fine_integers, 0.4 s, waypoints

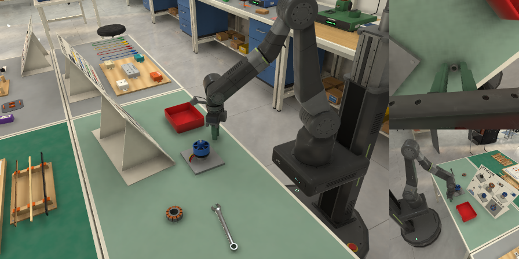R 414 -179 13, 0 0 -100, -63 -77 0, 21. Camera 835 759 749, -28 -78 -56, -92 38 -7
41385,-17888,1336,29572,-10583,26,2051

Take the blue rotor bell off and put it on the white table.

41324,-17886,1337,29574,-10584,4,7610
